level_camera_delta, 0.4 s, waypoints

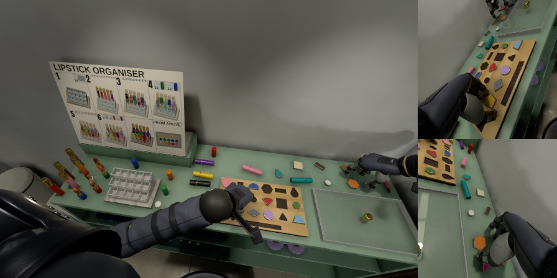R 527 603 338, 0 100 0, -67 0 74, 32, tips 15 14 124, 15 79 125, 6 44 75, -10 40 66, -21 39 60. L 99 613 233, 0 100 -1, -69 -1 -72, 25, tips 15 -19 124, 15 -74 125, 6 -44 74, -10 -40 66, -22 -39 59. Base. Camera 642, 0 75 66, 100 0 0

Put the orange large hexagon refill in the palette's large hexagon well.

R500512500500500500500t500499500i500500500m500500500r501500500l500500500 L500500500500500500499t500499499i500500501m500500500r500500500l500500500
